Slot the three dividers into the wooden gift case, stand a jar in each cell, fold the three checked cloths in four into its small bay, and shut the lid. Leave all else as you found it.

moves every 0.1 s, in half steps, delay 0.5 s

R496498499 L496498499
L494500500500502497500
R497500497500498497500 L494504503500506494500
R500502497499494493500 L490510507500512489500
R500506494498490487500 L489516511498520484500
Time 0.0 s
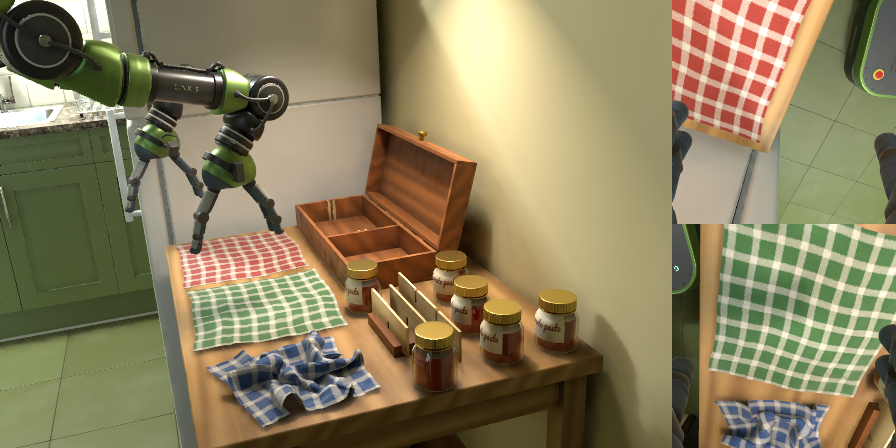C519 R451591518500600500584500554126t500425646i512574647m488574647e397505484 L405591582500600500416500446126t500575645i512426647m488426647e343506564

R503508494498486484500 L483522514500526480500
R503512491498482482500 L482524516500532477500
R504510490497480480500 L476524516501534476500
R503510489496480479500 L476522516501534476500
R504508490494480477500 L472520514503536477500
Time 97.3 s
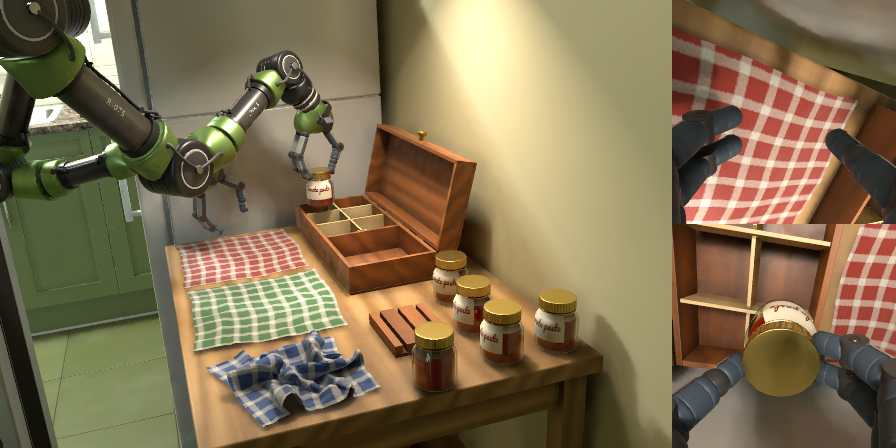C519 R484590613500600499414499449043t500467644i512527646m488527646e425564536 L433611605534591523575459552059t500539645i512463647m488463647e315577595

hold
hold
hold
Ri500475491m500475491
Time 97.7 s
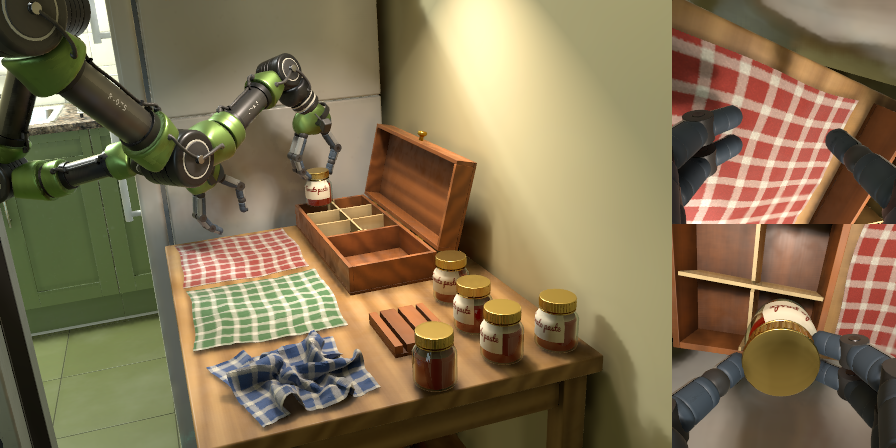C519 R482592619500600499414500448043t500467644i512527646m488527646e424561540 L433611605534591523575459552059t500539645i512463647m488463647e315577595

hold
hold
R499494496
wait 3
R497504497
R497512497
R497526497
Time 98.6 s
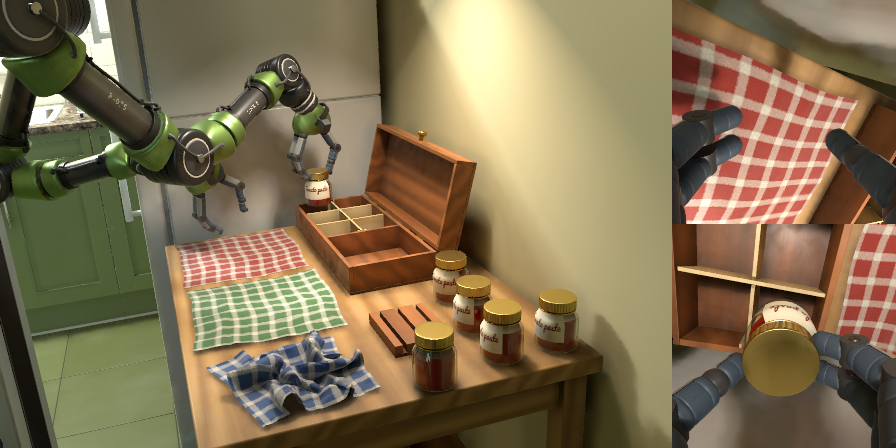C519 R482592620500600499414500448043t500467644i512527646m488526646e424561540 L433611605534591523575459552059t500539645i512463647m488463647e315577595

R499534499
R499540499
R499542499
R499542496
R499538496
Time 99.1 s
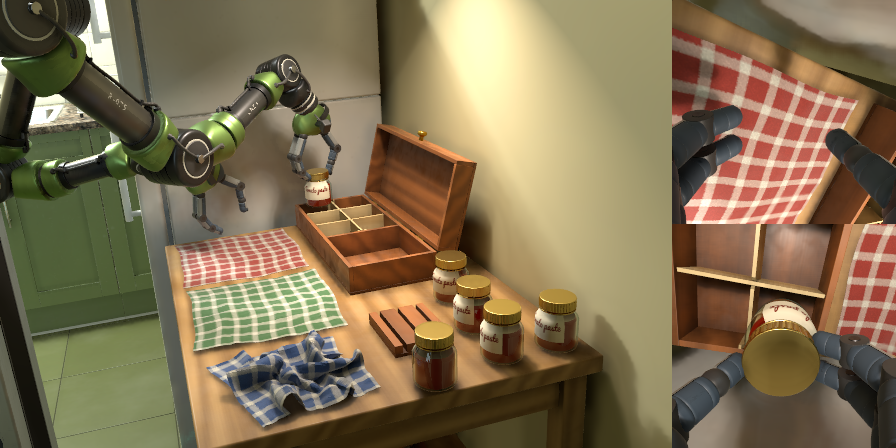C519 R482593620500600499414500448043t500467644i512527646m488526646e424561540 L433611605534591523575459552059t500539645i512463647m488463647e315577595

R499530496
R499520499
R499512499
R499506499
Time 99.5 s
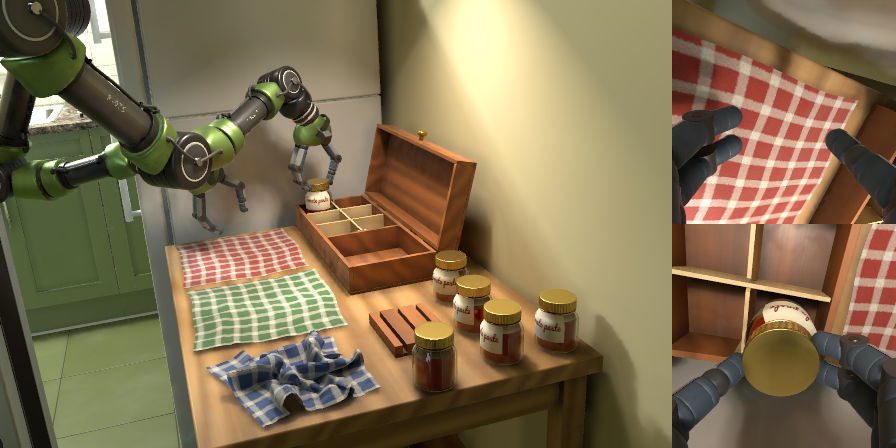C519 R482599620500600499414500448043t500467644i512527646m488526646e424562539 L433611605534591523575459552059t500539645i512463647m488463647e315577595

hold
hold
R499500496t500523494i500481494m500481494
Rt500508499i500493499m500493499
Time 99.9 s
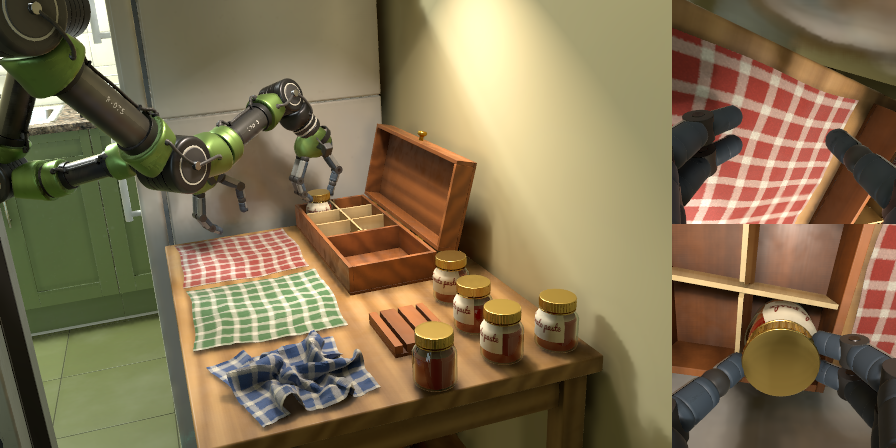C519 R482605620500600499414500448043t500467644i512527646m488526646e423563538 L433611605534591523575459552059t500539645i512463647m488463647e315577595

Rt500499500i500501500m500501500
Rt500498500i500502500m500502500
Rt500498500i500504500m500504500
Rt500498500i500504500m500504500
R499500499t500498500
hold
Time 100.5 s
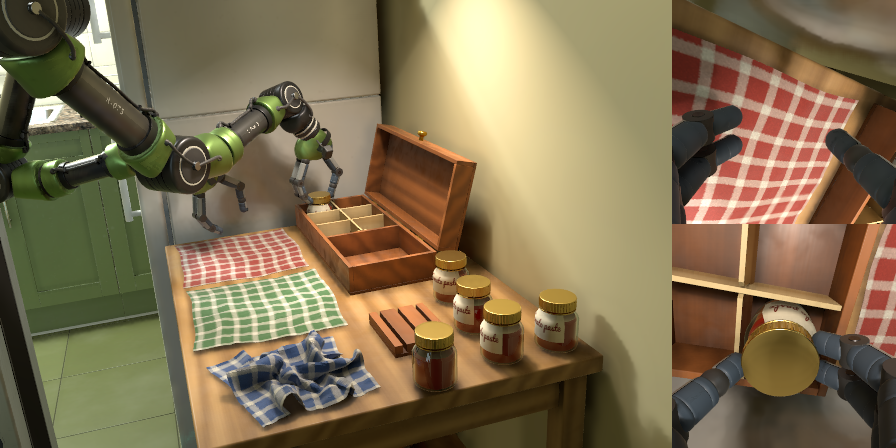C519 R482606620500600499414500448045t500465645i512527647m488527647e423563538 L432611605534591523575459552059t500539645i512463647m488463647e315577595

R499496499i500503500m500503500
R499488499t500501500i500504500m500504500
R499478499t500502500m500504500
R499466499t500502501
R499458499
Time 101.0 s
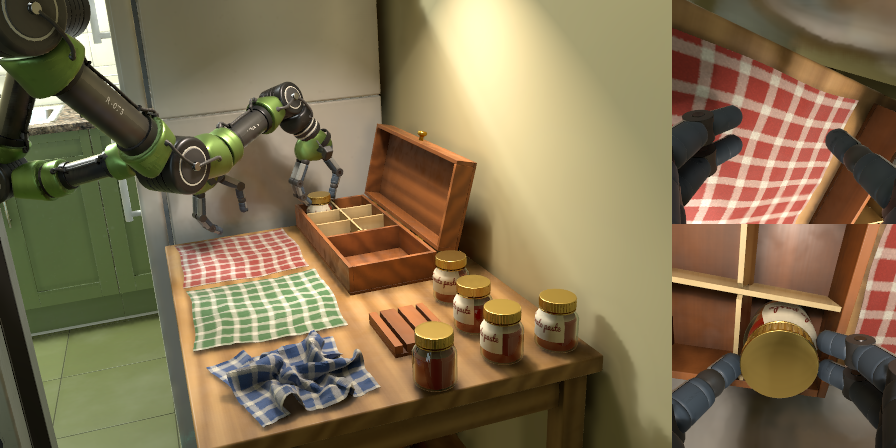C519 R482607620500600499414500448053t500462645i512532647m488531647e423563537 L433611605534591523575459552059t500539645i512463647m488463647e315577595

R499458499
R499464499
R500476497
hold
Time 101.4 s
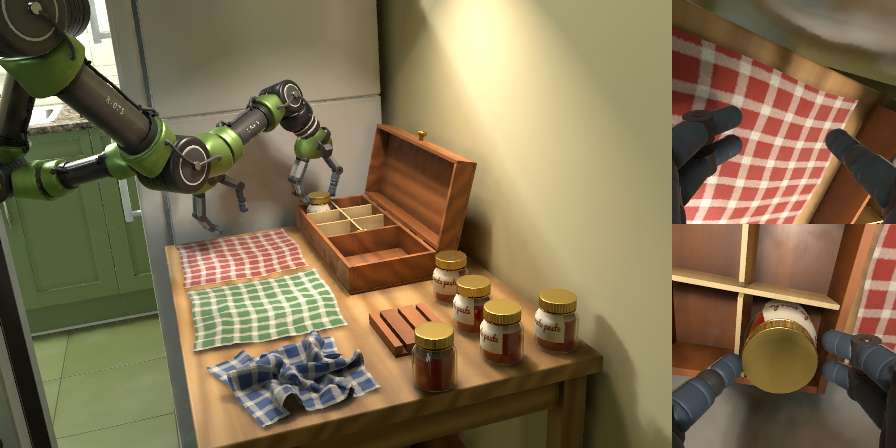C519 R482605620500600499414500448055t500462645i512535647m488535647e423563538 L433611605534591523575459552059t500539645i512463647m488463647e315577595

R499494496
hold
hold
hold
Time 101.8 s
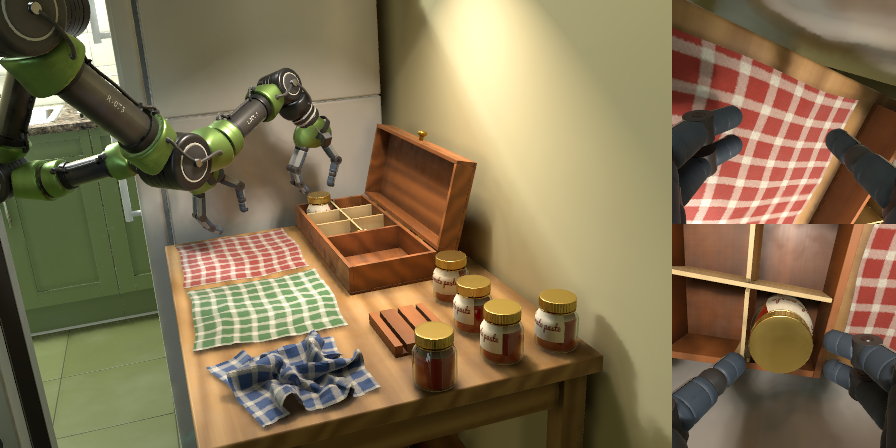C519 R482599620500600499414500448055t500463646i512535647m488535647e424562539 L432611605534591523575459552059t500539645i512463647m488463647e315577595

R503496491t500496500i500504500m500504500
R510492481
R521484462t500495500i500505500m500505500
R530480443500502500500
R543476425500508500500
R550480412500514500500
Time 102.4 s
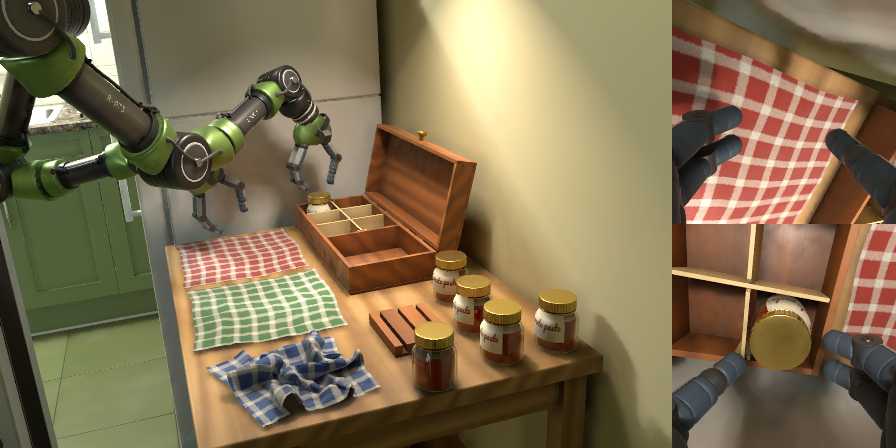C519 R482598620500600499414500448055t500463646i512536647m488535647e424562539 L433611605534591523575459552059t500539645i512463647m488463647e315577595

R557484402500524500500
R558490397500530500500
R560494396500534500500
R560496396500536500500
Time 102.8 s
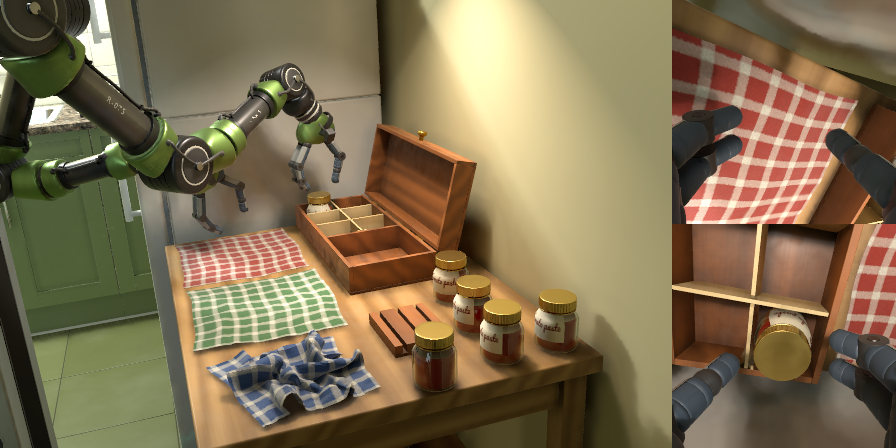C519 R485596615500600499414500449064t500459646i512540647m488540647e425564536 L432611605534591522575459552059t500539645i512463647m488463647e315577595

R558498397500536500500
R560498396500536500500
R560498396500536500500
R560498396500536500500
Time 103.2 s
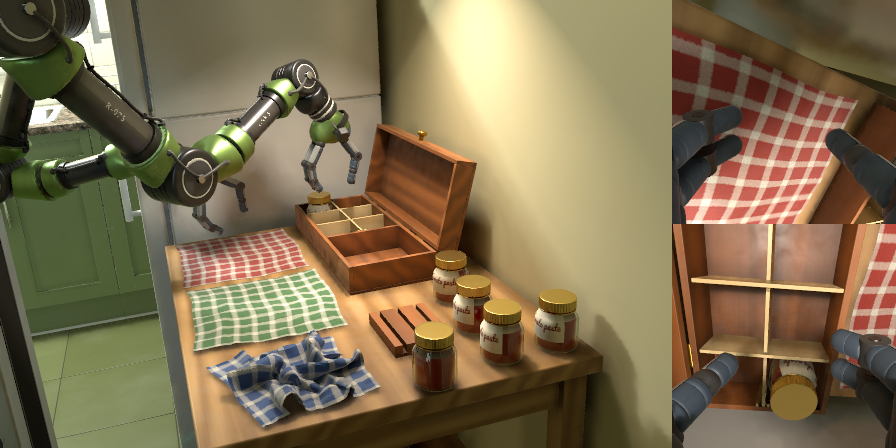C519 R494593600500600500409500458066t500458646i512541646m488541647e427567529 L433611605534591522575459552059t500539645i512463647m488463647e315577595

R560498396499536499500
R558498397499536499500
R558498397499538499500
R558498397500538500500
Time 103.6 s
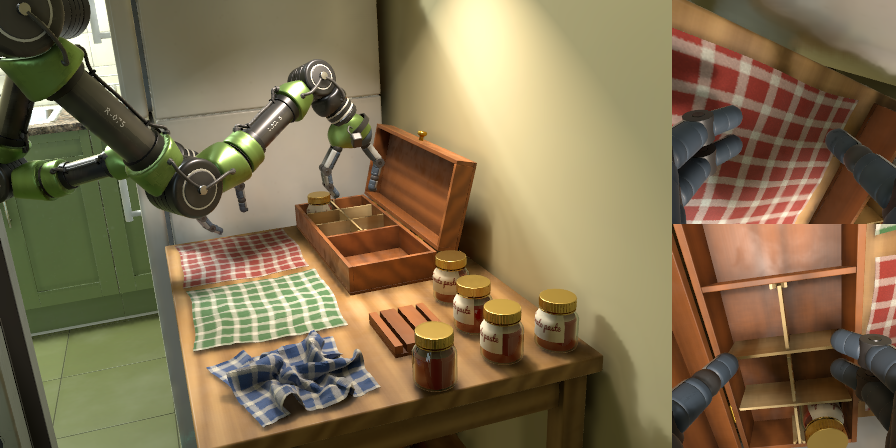C519 R504593584500600500403500477066t500458646i512541646m488541647e430570523 L433611605534591522575459552059t500539645i512463647m488463647e315577595

R558498397500538500500
R560498396500536500500
R558498397499536499500
R558498397499536499500
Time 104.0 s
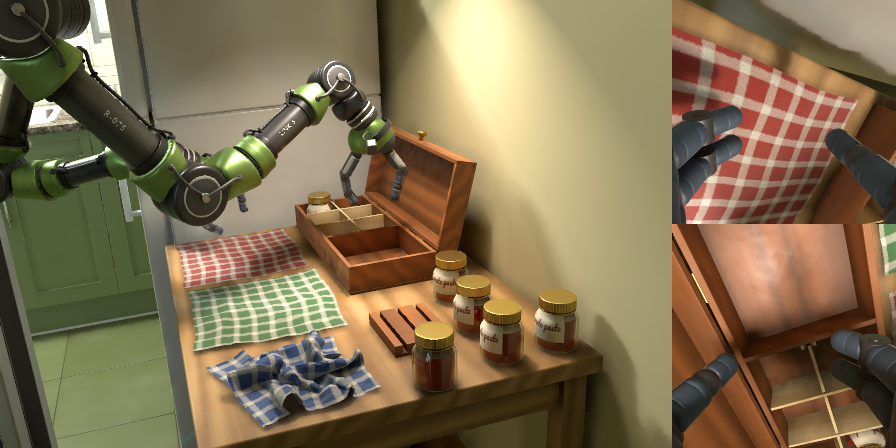C519 R514593567500600500400500498066t500458646i512541646m488541647e434571517 L433611605534591523575459552059t500539645i512463647m488463647e315577595

R557500399499536499500
R555502400500534500500
R553508409500528500500
R546514419500522500500
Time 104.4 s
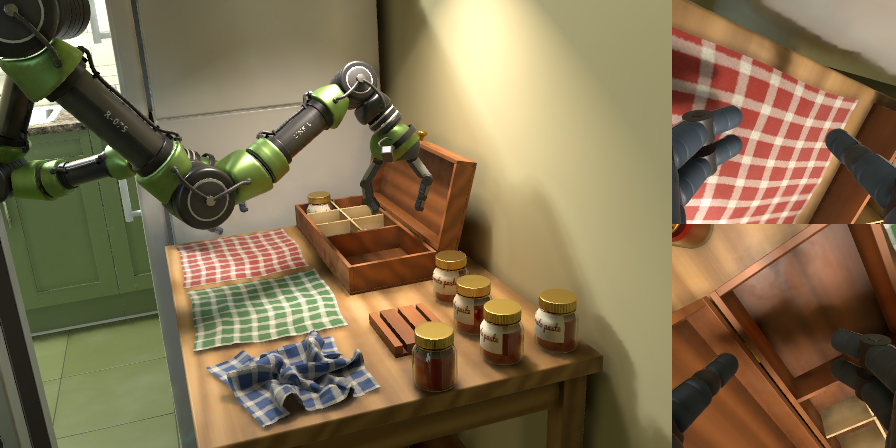C519 R523593550500600500402500519066t500458646i512541646m488541647e438570512 L433611605534591523575459552059t500539645i512463647m488463647e315577595

R536526435
R528532449499508499500
R519536466
R511536477
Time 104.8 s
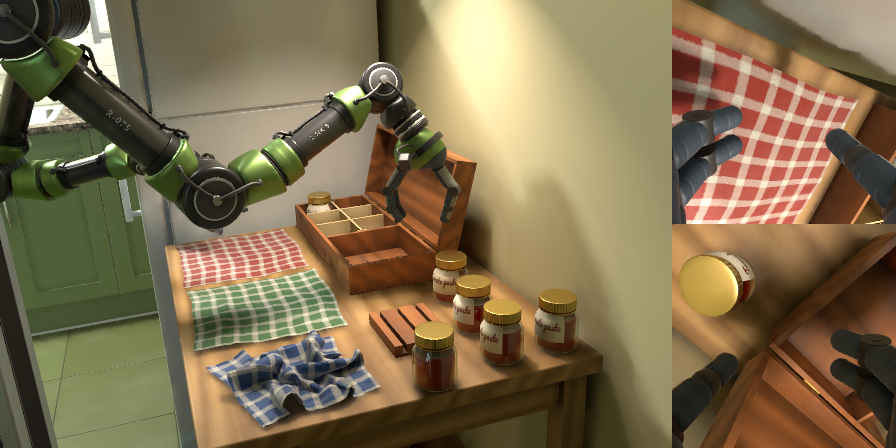C519 R533593534500600500408500539066t500458646i512541646m488541647e444568507 L433611605534591523575459552059t500539645i512463647m488463647e315577595

R504536487
R501534493
R500530497
R499526499
